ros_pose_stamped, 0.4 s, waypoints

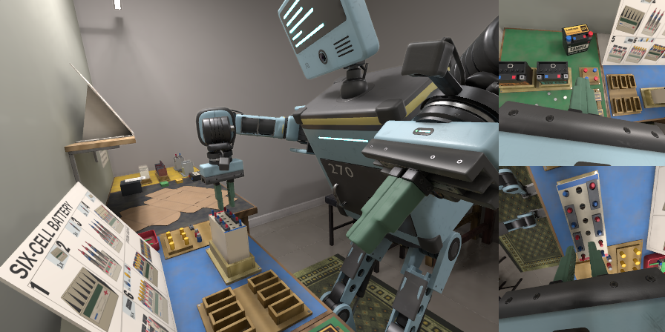R 472 -129 162, 0 0 -100, 100 0 0, 22. L 496 343 284, 69 -17 -70, -24 -97 0, 0. Base. Camera 674 485 408, -41 -88 -22, -89 44 -10
right_pose: {position: {x: 0.4723, y: -0.1293, z: 0.1623}, orientation: {x: -0.707, y: -0.708, z: 0.002, w: 0.000}}
right_gripper: {position: 0.0223}
left_pose: {position: {x: 0.4956, y: 0.3427, z: 0.2840}, orientation: {x: 0.916, y: -0.112, z: 0.383, w: 0.049}}
left_gripper: {position: 0.0000}
base: {forward: 0.0000, left: 0.0000, turn_left: 0.000}

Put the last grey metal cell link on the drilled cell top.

right_pose: {position: {x: 0.5176, y: -0.2884, z: 0.1658}, orientation: {x: -0.707, y: -0.708, z: 0.001, w: 0.002}}
left_pose: {position: {x: 0.4955, y: 0.3419, z: 0.2842}, orientation: {x: 0.916, y: -0.112, z: 0.383, w: 0.048}}
left_gripper: {position: 0.0005}
base: {forward: 0.0000, left: 0.0001, turn_left: 0.000}
